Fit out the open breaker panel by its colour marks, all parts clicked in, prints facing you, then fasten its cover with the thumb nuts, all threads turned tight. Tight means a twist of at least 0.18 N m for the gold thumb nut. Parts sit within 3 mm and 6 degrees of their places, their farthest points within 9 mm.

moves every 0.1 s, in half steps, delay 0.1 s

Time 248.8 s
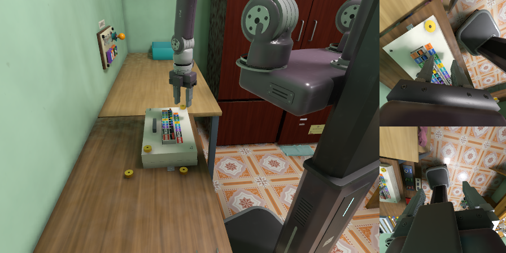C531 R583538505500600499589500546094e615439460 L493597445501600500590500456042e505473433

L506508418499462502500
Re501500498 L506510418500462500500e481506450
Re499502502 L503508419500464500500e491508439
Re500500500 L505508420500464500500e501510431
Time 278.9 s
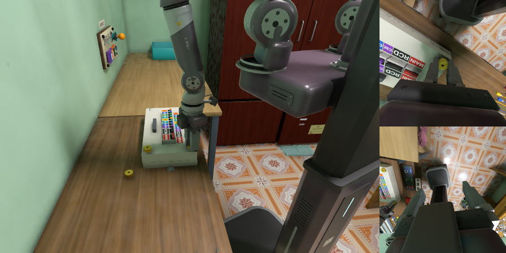C531 R583538505500600500589500546094e615439460 L501611396500600499530500405022e494485396

L501498498500612500500
L501498498500614500500
L503498499502614501500
L504498498502614501500
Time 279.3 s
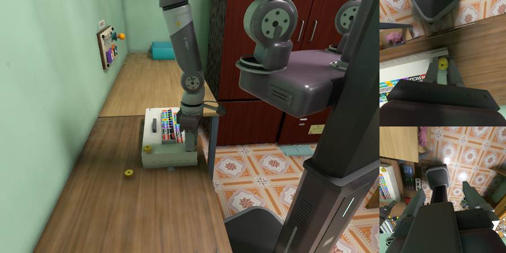C531 R583538505500600500589500546094e615439460 L501611396500600500452500412025e494485396

L502498497500608500500
L501498498500568500500
L500498500500528500500
hold
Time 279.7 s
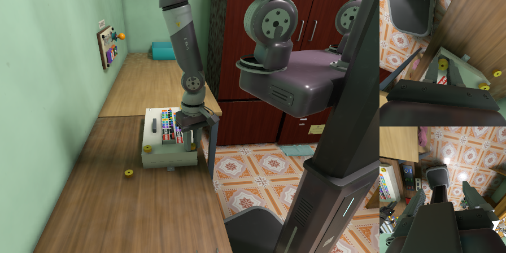C531 R583538505500600500589500546094e615439460 L502611396500600500411500454024e493485396

hold
L500498500500502500514
hold
hold
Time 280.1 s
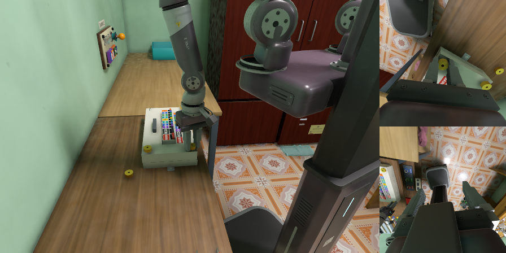C531 R583538505500600500589500546094e615439460 L501611396500600500410500456036e493485396

L503500499
L503500499500494500500
L503498499500456500500
Re500498500 L503498499500418500500e509498501
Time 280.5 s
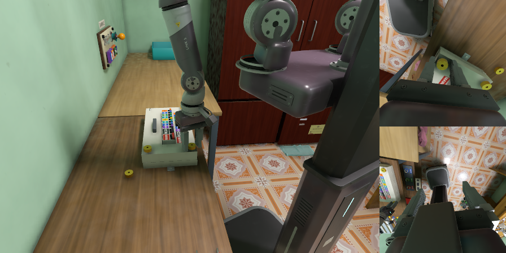C531 R583538505500600500589500546094e615439460 L501611396500600500413500451037e493485396

L503498499499398502500
L503494499499402502500
L500478500500438500500
L498460499500476500500
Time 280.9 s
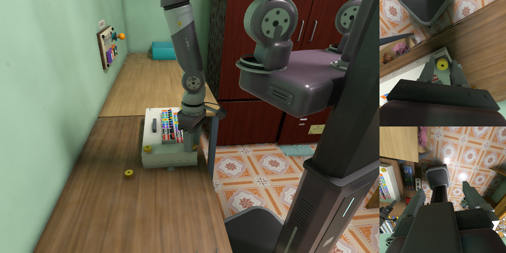C531 R583538505500600500589500546094e615439460 L502610396500600500463500407037e495483396

L491448495500490500500
L482448492500488500500
Re500498500 L485466494e494466494
Re500496500 L495486497e464490498
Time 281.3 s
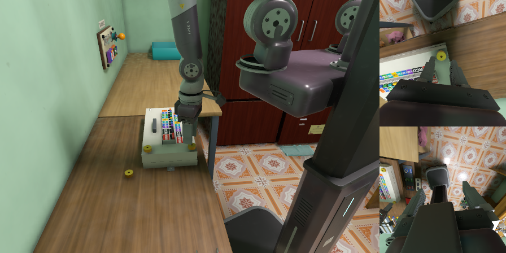C531 R583538505500600500589500546094e615439460 L499600395499600500473499404037e498473395

Re499498502 Le452502500
Re498500499 L500500500500500500500e451506502
Re501500498 Le453508501
Re502500501 Le458508501
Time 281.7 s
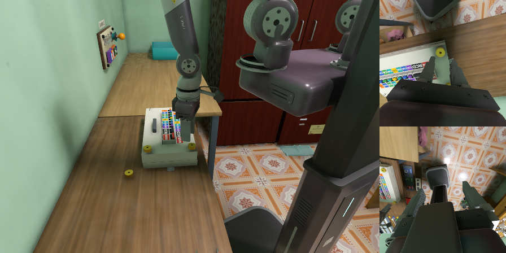C531 R583538505500600500589500546094e615439460 L498599395500600500473500404037e488474395

Re498500499 Le462508501
Re502500501 Le465508501
Re501500498 Le468508500
Re501500498 Le472508500
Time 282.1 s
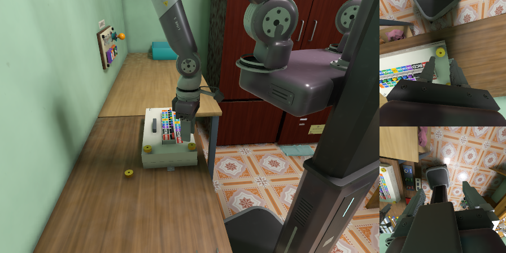C531 R583538505500600500589500546094e615439460 L498599395500600500473500404037e481475395

L498498499500498500504
L480500491500486500500
L457502482500472500500
L441504478500464500500
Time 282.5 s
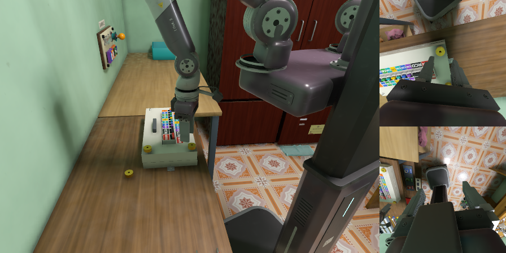C531 R583538505500600500589500546094e615439460 L495600394500600500480500402041e479475393

L440508477500464500500
L440508477499464502500
L440508477499464502500
L441508478499462502500
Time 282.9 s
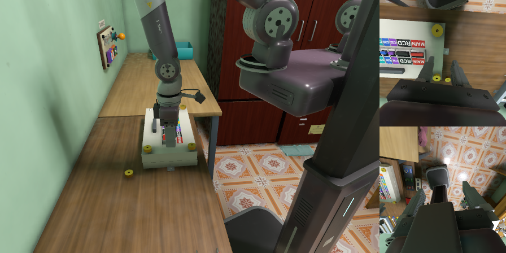C531 R583538505500600500589500546094e615439460 L482602389500600500506500400041e479475388

L441508478500462500500
L445506480500466500500
L448506482499470502500
L449506480499468502500
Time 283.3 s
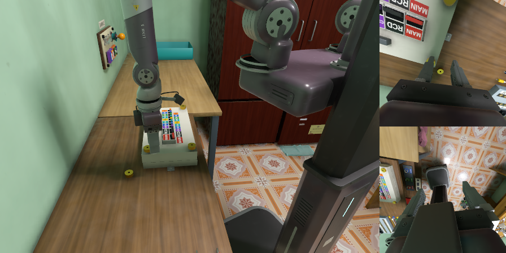C531 R583538505500600500589500546094e615439460 L469603384501600500532500405041e477478385

L446510478499466502500
L443520479499466502500
L443532479499466502500
L455540481500472500500
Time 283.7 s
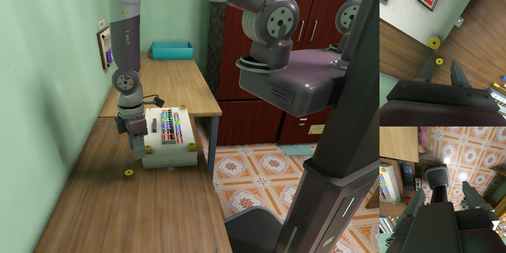C531 R583538505500600500589500546094e615439460 L457607380500600500555500416041e474484382

L476542489500484500500
L490532497499494502500
L500514500
hold
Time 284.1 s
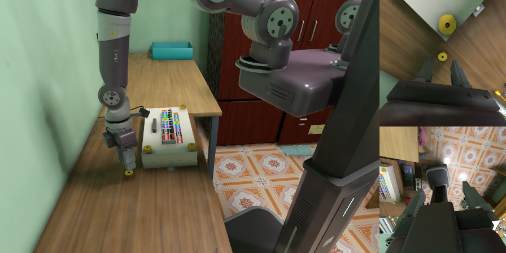C531 R583538505500600500589500546094e615439460 L452615378501600500564499423041e472491381

hold
hold
L503518499
L503538499
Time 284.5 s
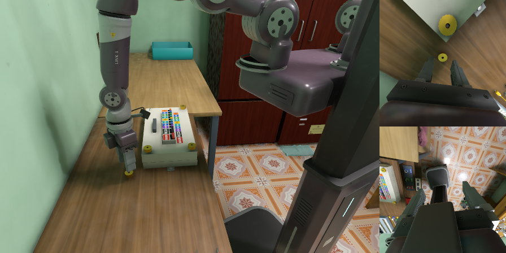C531 R583538505500600500589500546094e615439460 L452615378500600500563500423041e471493381

L504546500
L502540501
L502524501
hold
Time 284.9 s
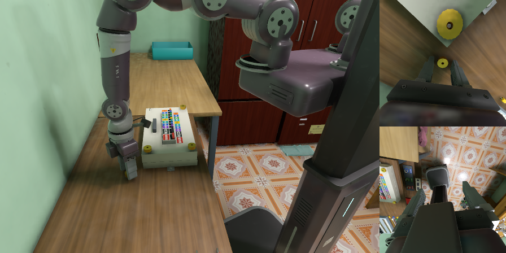C531 R583538505500600500589500546094e615439460 L452625378501600500563499423041e470501381

hold
L503496499500500500460
L503498499500500500460
L503498499500500500473
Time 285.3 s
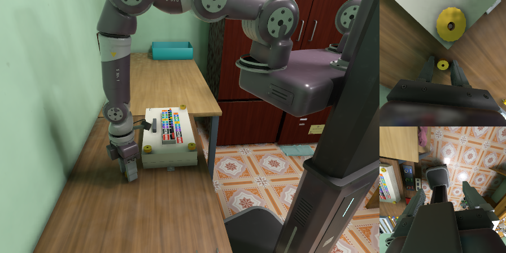C531 R583538505500600500589500546094e615439460 L452625378501600500563499423024e470501381

hold
hold
hold
L501476503500498500500
L501454510500494500500
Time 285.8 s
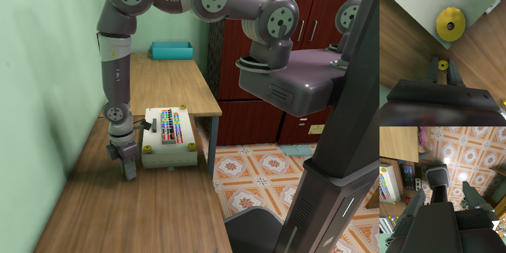C531 R583538505500600500589500546094e615439460 L452624378501600500564499423024e470499381

L502434529500486500500
L506426550500476500500
L505438567500470500500
L506458577500464500500
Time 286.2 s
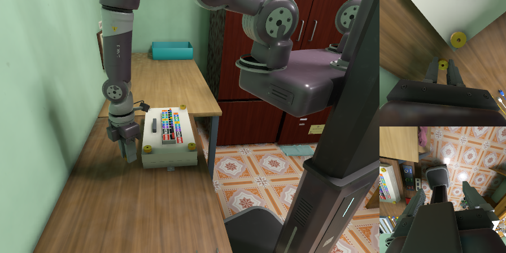C531 R583538505500600500589500546094e615439460 L453610388500600499575500434024e473486389

L505474579500462500500
L505482579500462500500
L507488580500462500500
L507490580502462501500
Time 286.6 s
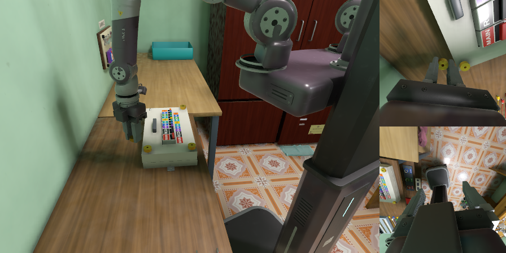C531 R583538505500600500589500546094e615439460 L453606405500600499590499457024e474483403

L507490580502462501500
L505490579500464500500
L504490581500462500500
L505492579502462501500
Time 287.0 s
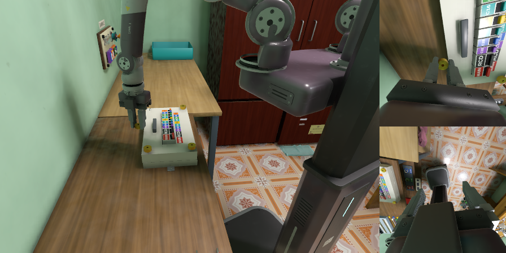C531 R583538505500600500589500546094e615439460 L454604422500600499599500484024e477482416

L507490580502462501500
L507490580500462500500
L505490579500464500500
L505490579502464501500
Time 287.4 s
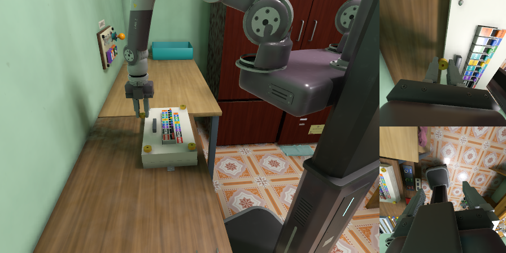C531 R583538505500600500589500546094e615439460 L455603439500600499599500511024e481483427

L505492579502462501500
L505494579500462500500
L505500579500462500500
L505506575502464501500
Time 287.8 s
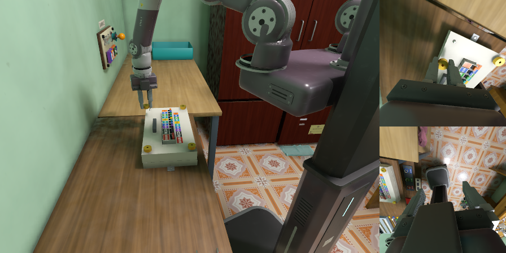C531 R583538505500600500589500546094e615439460 L456602457501600499592500539024e485486437

L505516559502472501500
L504522537502482501500
L503516515
hold
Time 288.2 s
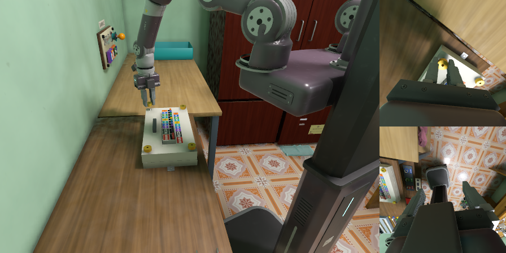C531 R583538505500600500589500546094e615439460 L456606466500600500586500552024e487491442

hold
L503498499
hold
L504502498
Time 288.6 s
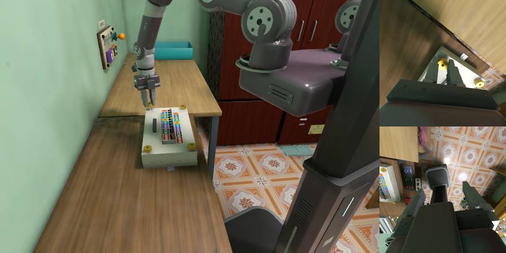C531 R583538505500600500589500546094e615439460 L456606466500600500586500552024e487491442

L502504497
L505506496
L505504496
L505504496
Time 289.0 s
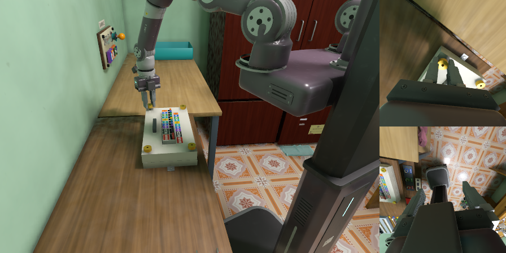C531 R583538505500600500589500546094e615439460 L457608465500600500586500552024e486492442

L504504498
L504506498
L503506499
hold
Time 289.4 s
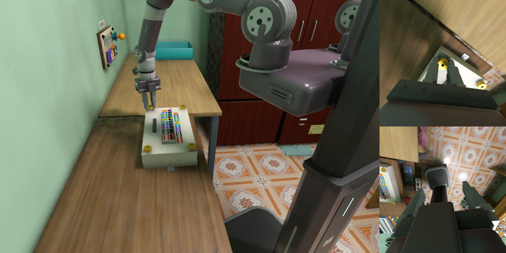C531 R583538505500600500589500546094e615439460 L457610465500600500586500552023e486494442

hold
L501502498
L501504498500508500500
L501504498500544500500
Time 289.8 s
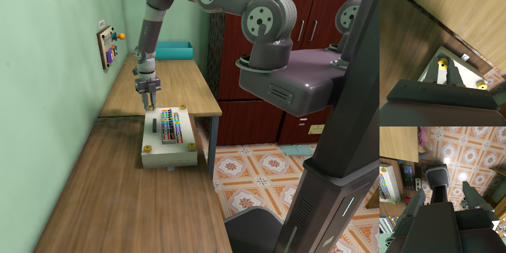C531 R583538505500600500589500546094e615439460 L457610465500600500587500550023e486494442

L501504498500584500500
L501504498501606498500
L501504498501610498500
L501504498501612498500
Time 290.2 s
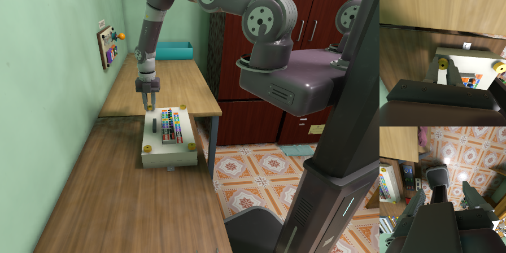C531 R583538505500600500589500546094e615439460 L457610465500600500598500483023e486494442

L501504498501612498500
L501504498501612498500
L501502498501610498500
L501502498501612498500
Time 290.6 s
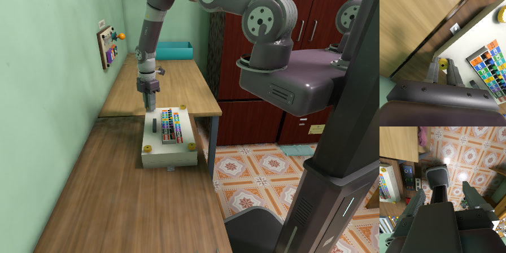C531 R583538505500600500589500546094e615439460 L457610465500600500556500417023e486494442

L501502498501612498500
L501502498500612500500
L501502498500610500500
L501502498501610498500
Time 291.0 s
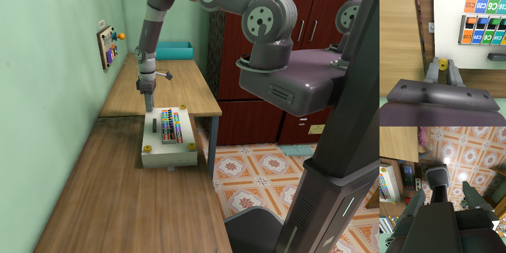C531 R583538505500600500589500546094e615439460 L457610465500600500478500403023e486494442

L501502498501612498500
L501502498500612500500
L501502498500612500500
L501502498501612498500
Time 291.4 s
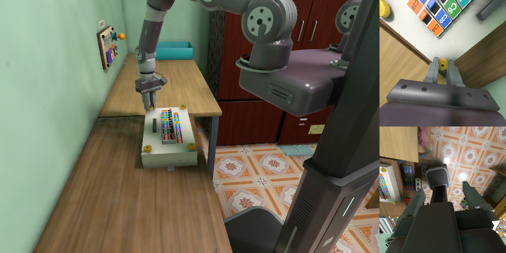C531 R583538505500600500589500546094e615439460 L457610465500600500414500449022e486494442

L501502498501612498500
L501502498503610499500
L501502498503612499500
L501502498501612498500
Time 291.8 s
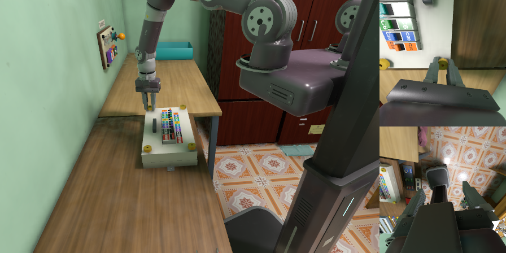C531 R583538505500600500589500546094e615439460 L457610465500600500404500527022e486494442

L501502498500612500500
L501502498500610500500
L503502499501610498500
L503502499501612498500
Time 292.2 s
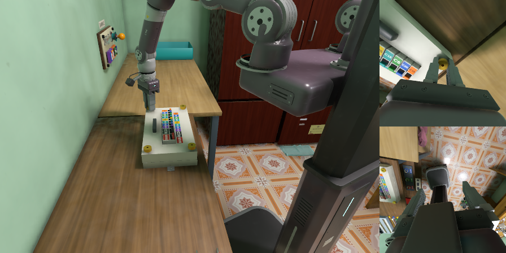C531 R583538505500600500589500546094e615439460 L457610465500600500453500588022e487494442

L501502498501612498500
L501502498501612498500
L501502498501604498500
L501502498500566500500
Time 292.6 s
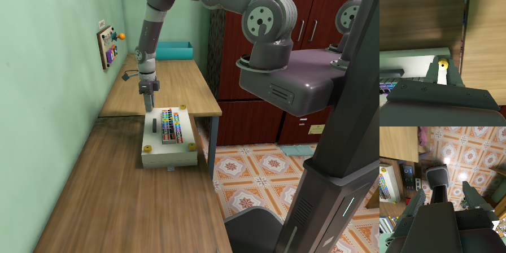C531 R583538505500600500589500546094e615439460 L457610465500600500530500595022e486495442

L501502498500526500500
hold
hold
L501502498500500500515
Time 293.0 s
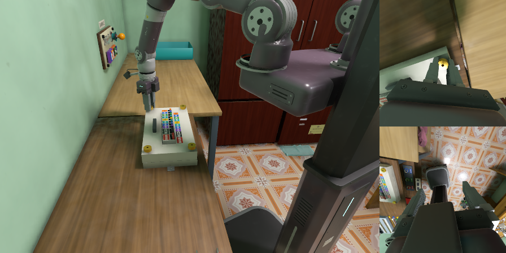C531 R583538505500600500589500546094e615439460 L457610465500600500540500591022e487495442

hold
hold
hold
L503496499500494500500
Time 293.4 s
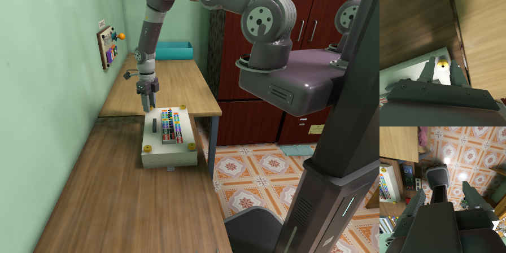C531 R583538505500600500589500546094e615439460 L457611465500600500540500591037e486495442

L503496499500456500500
L503498499500416500500
L503498499499398502500
L503498499499394502500
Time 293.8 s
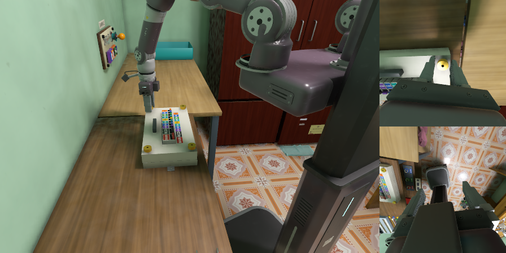C531 R583538505500600500589500546094e615439460 L457610465500600500491500600037e487495442

L503498499499394502500
L501498498499394502500
L501498498500394500500
L503498499500394500500
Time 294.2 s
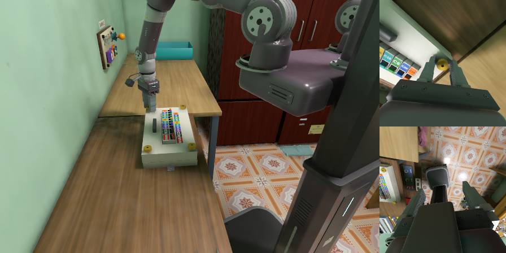C531 R583538505500600500589500546094e615439460 L457610465500600500424500565037e487495442

L503498499499392502500
L503498499499394502500
L503496499500394500500
L501496498500394500500
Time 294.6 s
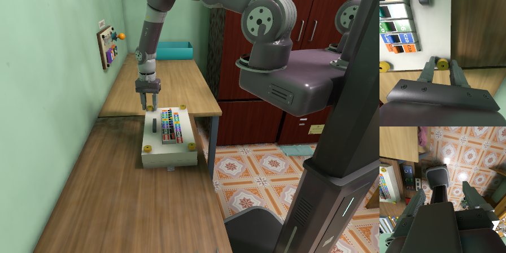C531 R583538505500600500589500546094e615439460 L457610465500600500400500492037e487495442

L501498498500392500500
L501498498499394502500
L503498499499394502500
L503498499500394500500
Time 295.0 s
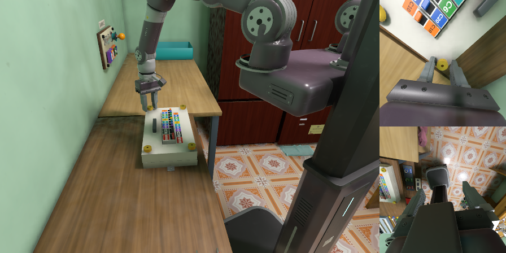C531 R583538505500600500589500546094e615439460 L457610465499600500436499423037e487495442

L503498499500394500500
L501498498500394500500
L503498499500394500500
L503498499500392500500
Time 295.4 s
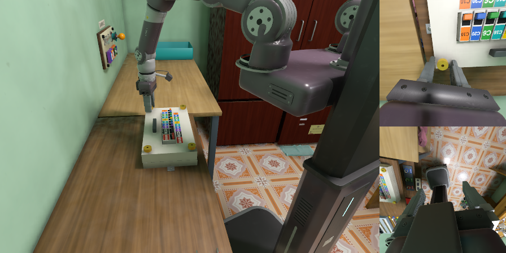C531 R583538505500600500589500546094e615439460 L457610465500600500509500400037e487495442

L503498499499394502500
L501498498499394502500
L503498499500394500500
L503496499500394500500
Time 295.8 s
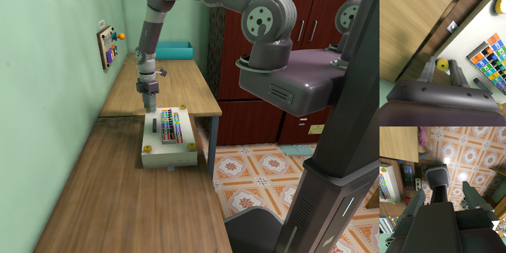C531 R583538505500600500589500546094e615439460 L457611465500600500577500436037e487495441

L503496499499394502500
L501498498499394502500
L503498499500394500500
L503498499500400500500
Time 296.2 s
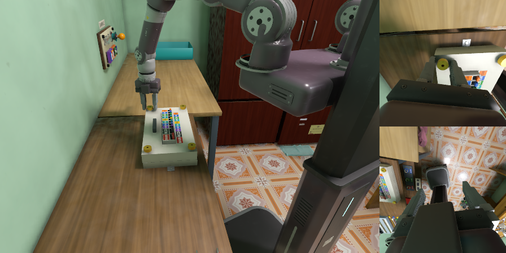C531 R583538505500600500589500546094e615439460 L457610465500600500600500509037e487495441

L501498498499436502500
hold
L502498501500498500500
hold
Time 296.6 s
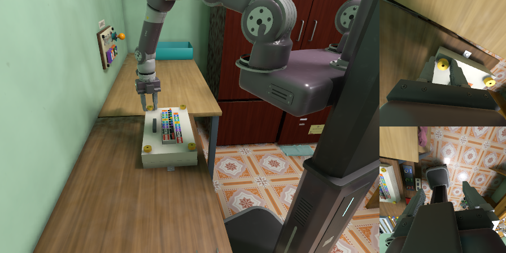C531 R583538505500600500589500546094e615439460 L457611465500600500593500536037e487495441

hold
L502498497500500500462
hold
L503496499
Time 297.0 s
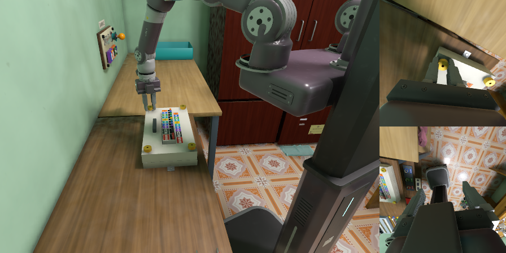C531 R583538505500600500589500546094e615439460 L457611465500600500593500536023e487495441

hold
L501496498500508500500
L501496498500544500500
L501496498500582500500
